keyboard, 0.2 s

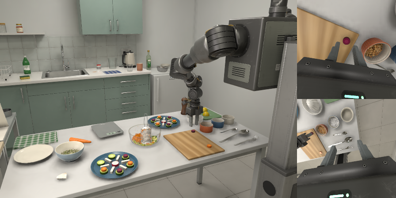R 590 293 1501, 0 100 0, 93 0 36, 60. L 295 596 1391, 0 100 0, 85 0 53, 38. Base. Camera 665, 0 29 96, 100 1 0

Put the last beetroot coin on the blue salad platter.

L> f7
